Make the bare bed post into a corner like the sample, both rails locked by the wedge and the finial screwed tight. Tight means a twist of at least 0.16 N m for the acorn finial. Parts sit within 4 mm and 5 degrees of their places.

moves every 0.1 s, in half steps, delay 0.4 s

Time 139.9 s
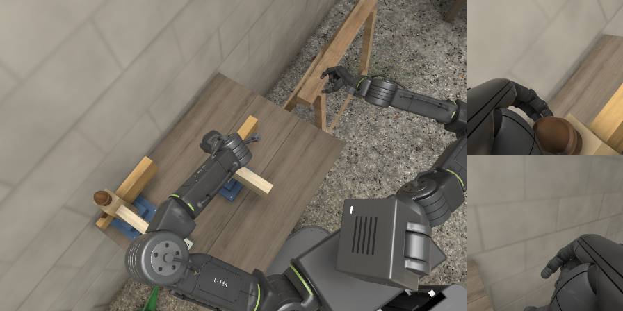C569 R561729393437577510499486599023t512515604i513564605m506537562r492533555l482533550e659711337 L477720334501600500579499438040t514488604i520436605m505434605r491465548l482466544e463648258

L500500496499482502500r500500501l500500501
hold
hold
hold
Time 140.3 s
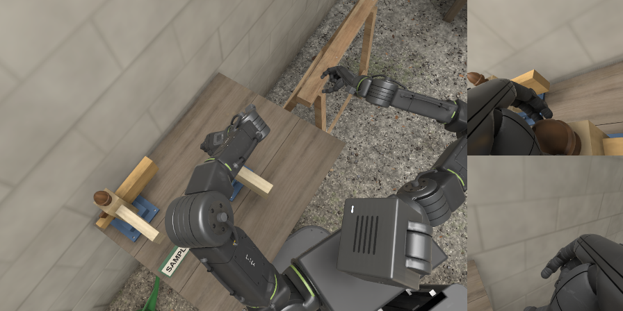C569 R561730393436577510499487599023t512515604i513564605m506537562r492533555l482533550e659711338 L478720334500600500600500501041t513488604i520435605m505434605r492466551l482467546e479642269

L499500497500504500500t499500500i500504500m500505500r500500504l501500504
L497500497500508500500
L497498497501512498500
L500498496501512498500i500504500m500504500
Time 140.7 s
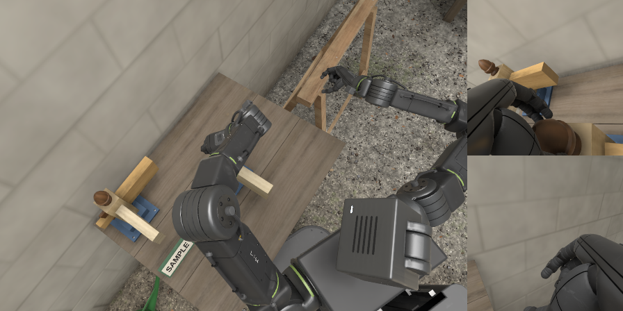C569 R561729393436577510499486599023t512515604i513564605m506537562r492533555l482533550e659711337 L477720334500600500600500505041t514488604i520435605m505434605r492466552l482467547e480642270

L500498496500512500500m500504500
L499500497500518500500m500504500
L499500497500550500500t500498500i500499500m501500500e479496470
L501500498500588500500t500489499i500503500m500503499r500500499l500500499
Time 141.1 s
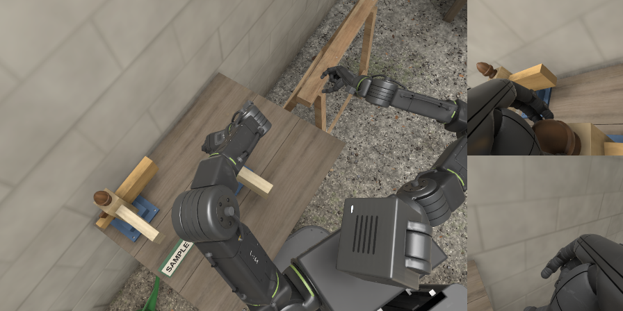C569 R561729393436577510499486599023t512515604i513564605m506537562r492533555l482533550e659711337 L477720334500600500600500500037t513489604i520439605m505438605r492466556l482467550e479642269

L501500496500616500500t501480497i499507499m500507498r500500497l500500498e404528421
L501500496501628498500t501476495i499510498m499510496e364574414
L498500495501632498500i499510497m500511496l501500498e358598412
L496500494503632499500t499478495i499513497m500514496r500500498l501500498
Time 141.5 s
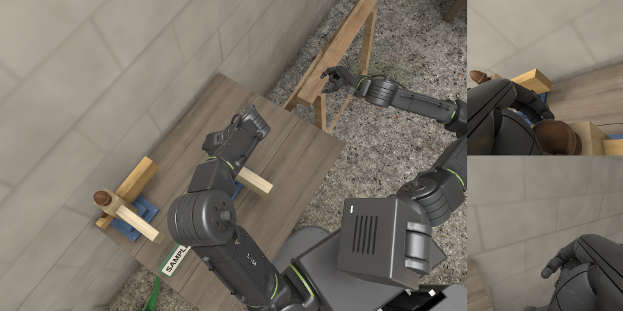C569 R561730393436577510499487599023t512515604i513564605m506537562r492533555l482533550e659711337 L477720334500600500598500483036t513489604i520440605m505440605r492466556l482467550e476642264

L496500494503632499500m500513496r500500498
L498500495503632499500t497478494r500500498l500500498
L496502494501632498500
L494502493503632499500r500500498l500500498
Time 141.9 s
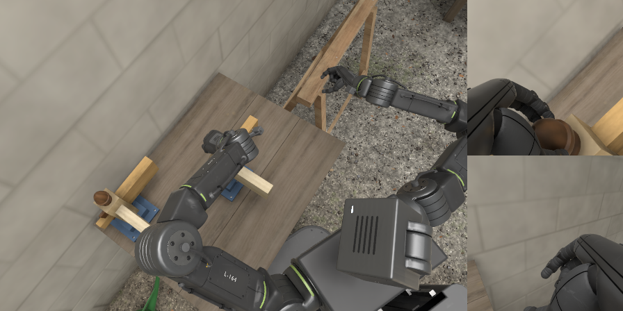C569 R561729393436577510499486599023t512515604i513564605m506537562r492533555l482533550e659711337 L478720334500600499561499421032t516485604i520440605m505441605r492466553l483467548e455654250

L493502495503632499500e466582510
L493502495501632496500e478574534
L493502495501632496500t497480495m500514495r500499498l500499499e491564561
L493502495500626496500e504546577
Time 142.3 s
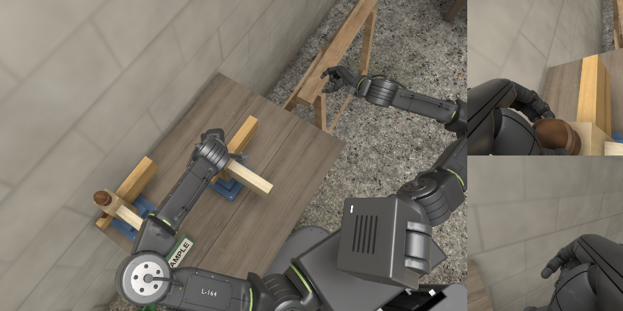C569 R561729393436577510499487599023t512515604i513564605m506537562r492533555l482533550e659711337 L478720334499600499489499401031t515484604i520440605m505440605r492466551l482467546e444668242

L495502496501592496500e509524559
hold
Lt496481495i498515496r500499499l500499499
hold
